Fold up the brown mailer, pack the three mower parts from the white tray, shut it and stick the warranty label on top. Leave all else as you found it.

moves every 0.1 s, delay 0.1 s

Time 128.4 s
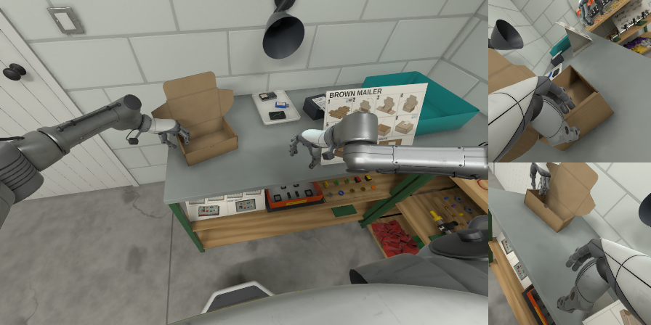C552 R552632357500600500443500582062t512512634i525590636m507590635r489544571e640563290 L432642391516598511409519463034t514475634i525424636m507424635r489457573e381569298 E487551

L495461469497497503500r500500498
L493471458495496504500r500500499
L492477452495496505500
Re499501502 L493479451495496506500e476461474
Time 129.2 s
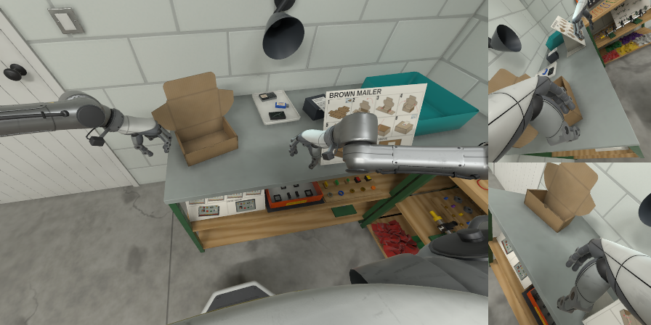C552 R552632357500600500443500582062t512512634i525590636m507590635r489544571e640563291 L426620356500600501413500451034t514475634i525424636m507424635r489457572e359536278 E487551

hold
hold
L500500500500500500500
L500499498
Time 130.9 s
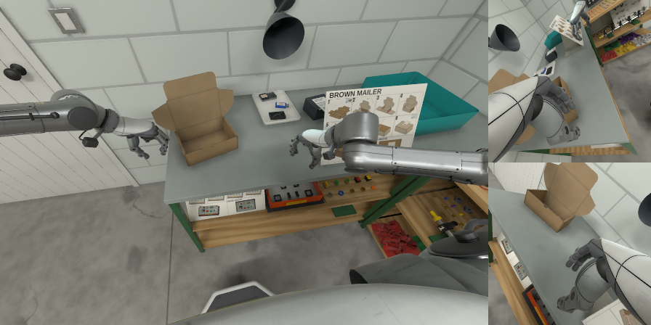C552 R552632357500600500443500582062t512512634i525590636m507590635r489544571e640574286 L426620355500600500413500451034t514475634i525424636m507424635r489457572e359536276 E487551

Re488550488
Re483552488
Re478553489
Re473554490
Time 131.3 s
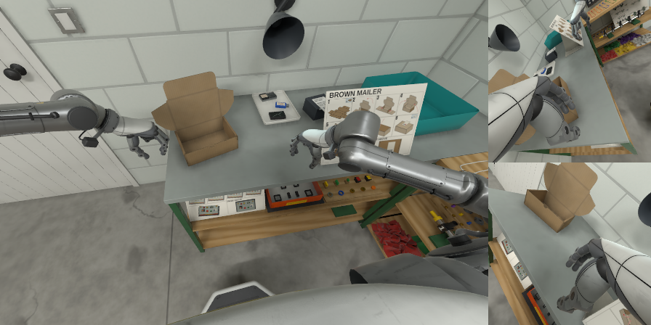C552 R552632357500600500443500582063t512512634i525590636m507590635r489544571e634596280 L426620355500600500413500451034t514475634i525424636m507424635r489457572e359536276 E487551

Re467554491
Re462552492
R499499500e457549494
Re452546496
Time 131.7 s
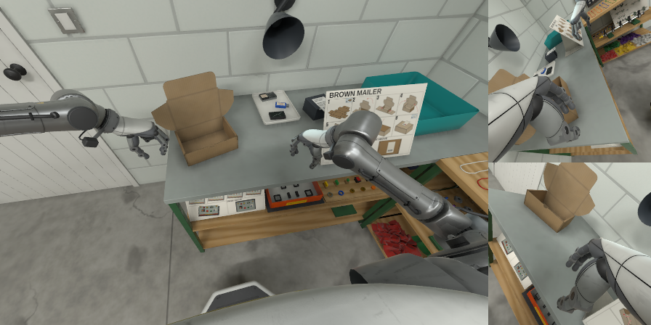C552 R552632357500600500443500582063t512511634i525590636m507590635r489544571e619618276 L426620355500600500413500451034t514475634i525424636m507424635r489457572e359536276 E487551

Re448542498
Re444537500
Re444531502
Re462518503
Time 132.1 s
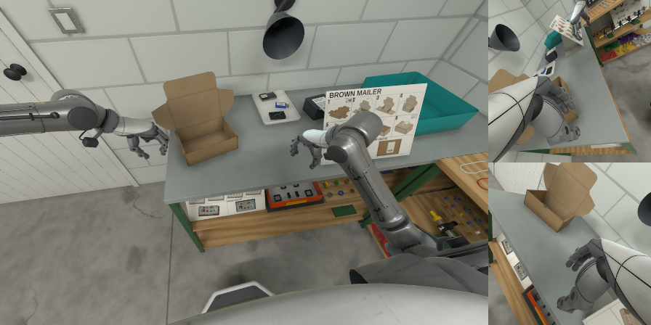C552 R552632357499600500443500582063t512511634i525590636m507590635r489544571e596634274 L426620355500600500413500451034t514475634i525424636m507424635r489457572e359536276 E487551

hold
hold
R500499499500501500500
R500499499
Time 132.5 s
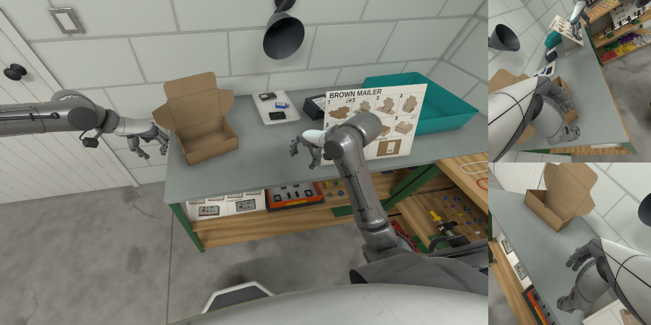C552 R552632357500600500444500583063t512511634i525590636m507590635r489544571e592636275 L426620355500600500413500451034t514475634i525424636m507424635r489457572e359536276 E487551

R500499499500500500500 B502499502
B509496511
B521491527
B533485543
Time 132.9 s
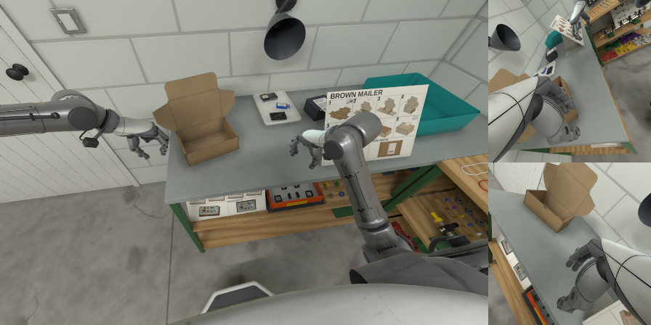C551 R552631358500600500444500583063t512511634i525590636m507590635r489544571e592636279 L426620356500600501413500451034t514475634i525424636m507424635r489457572e358536278 E487551

L500502503 B543481554
B548480560
B548481561
B543482556
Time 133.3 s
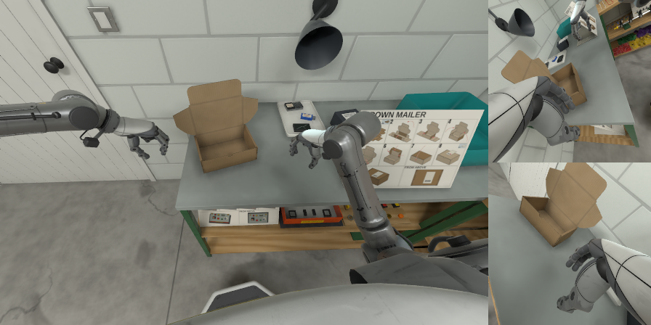C552 R552632357500600500444500583063t512511634i525590636m507590635r489544571e591636279 L425620355500600500413500451034t514475634i525424636m507424635r489457572e357536276 E487551

B535485545
B523490531
B510495514
hold
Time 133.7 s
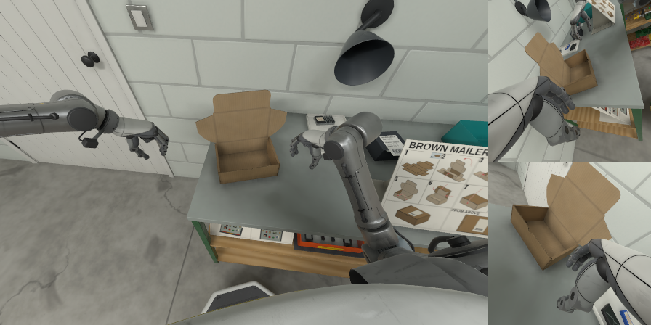C552 R552632356500600500444500583063t512511634i525590636m507590635r489544571e593636273 L426620354500600500413500452034t514475634i525424636m507424635r489457572e359535274 E487551

hold
hold
hold
hold
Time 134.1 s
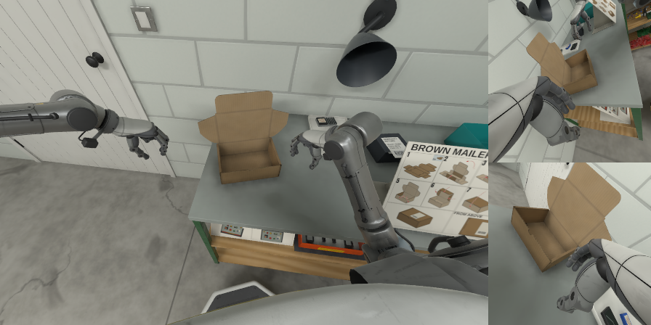C552 R552632357500600500444500583063t512511634i525590636m507590635r489544571e592636276 L426620355500600500413500451034t514475634i525424636m507424635r489457572e359536277 E487551

hold
hold
hold
hold
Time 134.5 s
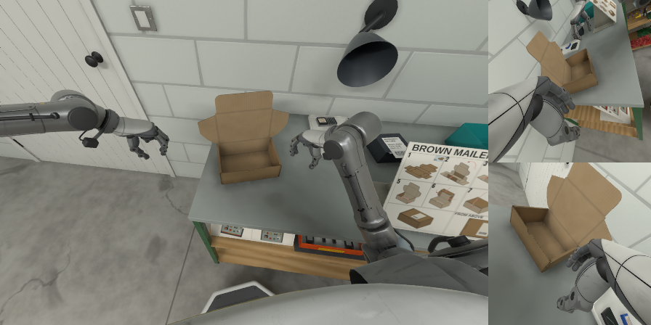C552 R552632357500600500444500583063t512511634i525590636m507590635r489544571e593636275 L426620355500600500413500451034t514475634i525424636m507424635r489457572e359536276 E487551

R510504519500507500500
R520508538500515500500
R527509544500518500500
R530509542501518500500
